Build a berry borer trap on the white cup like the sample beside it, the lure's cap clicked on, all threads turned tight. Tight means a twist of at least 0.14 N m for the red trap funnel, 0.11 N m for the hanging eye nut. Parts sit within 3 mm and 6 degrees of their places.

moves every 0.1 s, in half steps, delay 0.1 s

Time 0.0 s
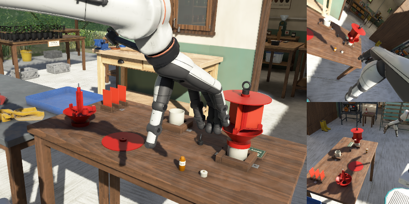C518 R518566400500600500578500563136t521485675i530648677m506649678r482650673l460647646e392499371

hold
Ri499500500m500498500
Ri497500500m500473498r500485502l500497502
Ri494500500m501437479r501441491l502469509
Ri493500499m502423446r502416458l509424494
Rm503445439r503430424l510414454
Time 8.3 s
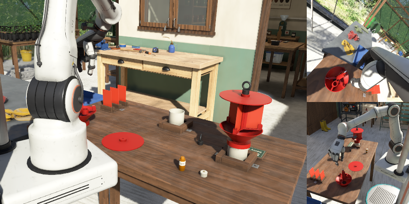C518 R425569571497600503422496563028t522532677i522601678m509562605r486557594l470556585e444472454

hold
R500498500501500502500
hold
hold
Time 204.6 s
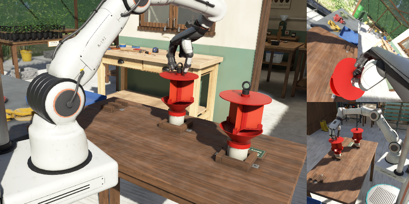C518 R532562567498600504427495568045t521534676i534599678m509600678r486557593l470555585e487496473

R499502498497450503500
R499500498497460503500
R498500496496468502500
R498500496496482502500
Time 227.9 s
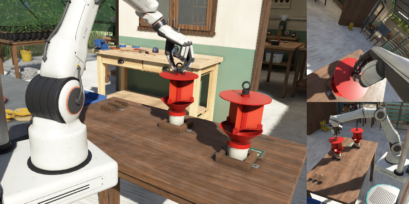C518 R531563567505600500597495475013t521549676i534583677m508585678r486560579l469560572e457482472

R501496497498570501500
R501496497498564501500
R501498497498558501500
R501498497498550501500
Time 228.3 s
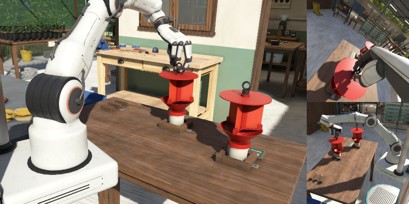C518 R531563567505600497572495431013t521549676i534583677m508585678r486560579l469560572e463497489

R499500498499534503500
R499500498501516502500
hold
Rt503517495m500491496r499501499
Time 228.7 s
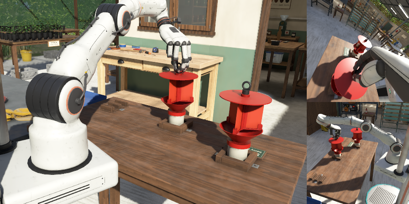C518 R531563568503600496556495417013t521549676i534583677m508585678r486560579l469560572e468510499

Rt502512497i498494498m501493497
hold
Rt501511497i498495499m500494498r500501500
Rt500505498i500498499m499498499
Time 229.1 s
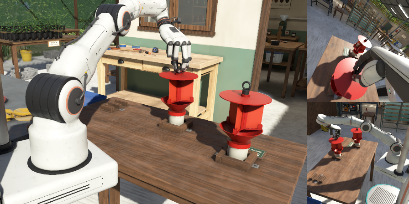C518 R531563568503600496556495417015t521548676i533583677m509585678r485561579l469560572e468511499

R498496496500498500500t500501500i501500500m499500500r500499500
R498496496500494500500t500499500i501501500m500501500r500499500
R498498496500490500500t500499500i500502500m500502500
R500498496500488500500t500498500i500502500m500502500
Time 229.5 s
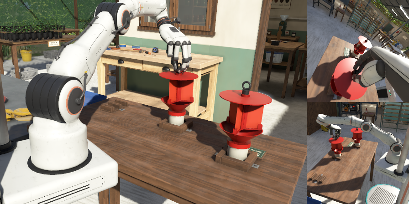C518 R531563568503600496560495420018t521547676i534585677m508586678r486560579l469560572e467508498

R498496496500484500500t500496500i500504500m500505500l500500501
R498496496500470500500t500490500i500512500m500510500r500499502l500499502
R498496496500454500500t500489500i500516500m500511500r500498509l501497507
R498496495502442499500i499510501r500498507l502495507
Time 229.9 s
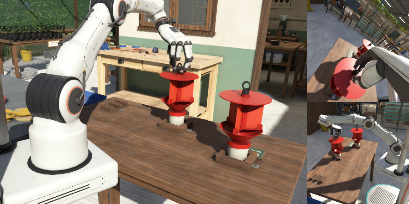C518 R531563568504600496576494436037t521538676i534597677m508596678r486559582l468558575e463498491

R498496495502436499500i499503501m501503500l501498507
R498496495502430499500r500500503l500500504
R498496496502424499500r500500503l500501504
R498494495502420499500i500499500r500500503
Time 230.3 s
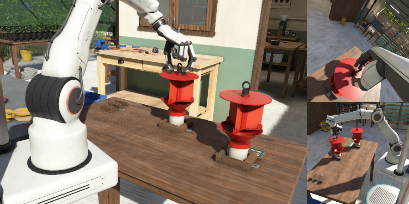C518 R531563567505600498598495483044t521534676i533600678m509599678r486558589l469556582e457483474

R498494495502418499500r500500503l501500502
R499496494503420501500r500500503
R501498493503426501500
R501496493504434500500r500499502
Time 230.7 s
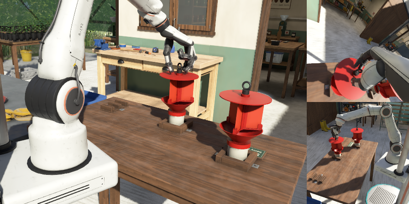C518 R530563567504600500593496536044t521534676i533599678m509599678r486558592l470556584e455476461

R501496493504442500500
R501496493502452499500
R502496495502458499500
R502496495503462501500
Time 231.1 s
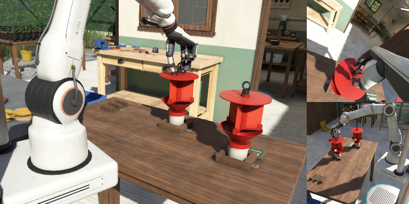C518 R530563567504600503571495571044t521534676i533599678m509599678r486557594l470556584e455473454

R502498495503464501500
R502498495503464501500
R502498495501464502500
R503498497501464502500
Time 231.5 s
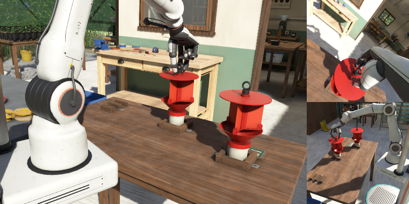C518 R531563567503600504548495587044t521534676i533599678m509599678r486557594l470556584e457473452

R501498497501462502500
R501498497501456502500
R500498496501452502500
R502498495501446502500
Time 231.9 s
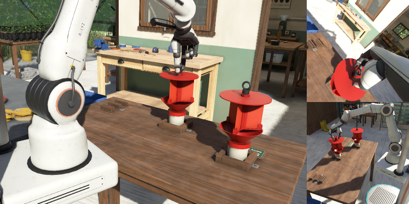C518 R531563567501600505514495599044t521534676i533599678m509599678r486557594l470556584e464476455

R503498497501440502500
R503498497501432502500
R503500497499426503500
R501500497499426503500
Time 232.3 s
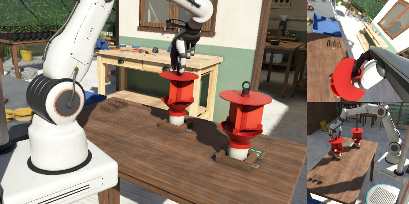C518 R531563567500600505471495596044t521534676i533599678m509599678r486557594l470556584e472481460

R501500497499428503500
R501498497499430503500
R501500497497438503500
R501500497497444503500
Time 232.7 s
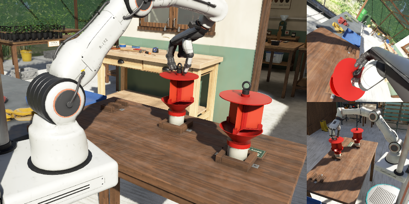C518 R532562567497600505426495567044t521534676i533599678m509599678r486557594l470556584e485494472

R499500498497456503500
R499500498496464502500
R498500496496476502500
R497502497
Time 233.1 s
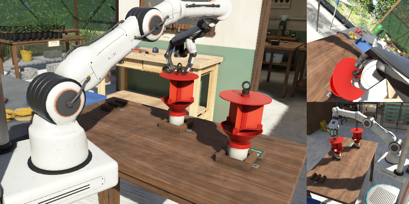C518 R532562567496600503408495540044t521534676i533599678m509599678r486557594l470556584e495515484

hold
hold
hold
hold
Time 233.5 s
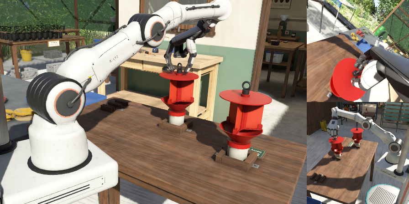C518 R532563567495600502408495539044t521534676i533599678m509599678r486557594l470556584e496517485

Rt500503500i500496500m500496500
Rt500508500i500490500m500491500
Rt500511500i500487500m500488500
Rt500511500i500488500m500488500
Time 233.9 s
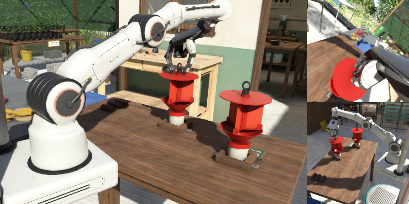C518 R532563567495600502408495539033t521539676i534592678m509593678r486557594l470556584e496517485

Rt500509500m500494499
Rt500499500i500499500m500499500
Rt501504498i499498498m499498498r500501498l501500499
R498498496t502512496i499494497m499493497r500500496l501500496
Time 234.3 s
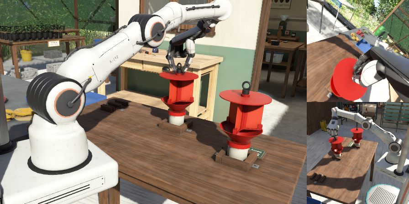C518 R532563567495600502408495539019t521545677i534584678m509586678r486557594l470556584e496517485

R498498496500502500500t502519494i499491497m499491496r500500496
R498496496500514500500t501511497i499495499m500495498r500500496l501501496
R498496496502528499500t501512497i499493499m500494498r500500496l501501497
R498496495502540499500t501514496i498492498m500493498r500501496l501501497
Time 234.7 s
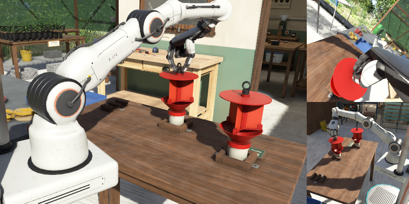C518 R532563567495600501411495546015t521547676i533583678m509584677r486557589l470557579e495514484

R499496494502550499500t501517495i499491497m500491497r500501496l500501497
R500498496504558498500t502519494i498491496m500491496r500501496l500500497
R498498496504568498500r499501496l500501497
R496496495504574498500i498492497r499501496l500501497
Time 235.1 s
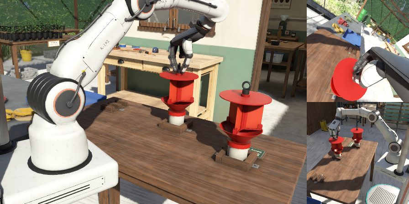C518 R532563567496600503436495577014t521547676i533581677m509583677r486558584l470558576e487496473

R496496495503578497500
R497496497503578497500r500502498l500501498
R497496497503574497500
R498496496503566497500
